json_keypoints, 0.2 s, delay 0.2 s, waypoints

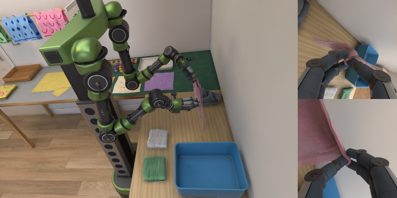R 502 -117 291, 96 20 -20, 24 -16 96, 0, tips 0 -6 146, 12 6 147, -12 5 147. L 503 107 290, 50 -51 -70, 29 -66 69, 0, tips 0 5 145, 12 -6 148, -12 -4 147. Base. Camera 446 -897 1062, -18 73 -66, 98 9 -17
{"right": {"points": [387.4, -141.4, 315.3, 500.0, -115.6, 281.3, 504.8, -118.9, 300.5], "thumb": [0.0, -6.3, 146.1], "index": [11.5, 6.5, 147.5], "middle": [-11.5, 4.7, 147.0]}, "left": {"points": [442.7, 167.4, 374.1, 505.9, 100.1, 296.8, 500.0, 113.3, 283.0], "thumb": [0.0, 5.0, 144.9], "index": [11.5, -6.1, 147.5], "middle": [-11.5, -4.1, 146.9]}, "base": [0.0, 0.0, 0.000]}

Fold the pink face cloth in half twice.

{"right": {"points": [387.5, -141.2, 315.9, 500.0, -115.5, 281.3, 504.9, -119.0, 300.5], "thumb": [0.0, 12.6, 136.2], "index": [11.5, -9.0, 140.1], "middle": [-11.5, -9.0, 139.9]}, "left": {"points": [442.9, 167.4, 374.7, 506.0, 100.0, 297.4, 500.1, 113.3, 283.6], "thumb": [0.0, -11.5, 136.5], "index": [11.5, 10.1, 140.6], "middle": [-11.5, 9.1, 140.7]}, "base": [-0.1, -0.3, 0.000]}
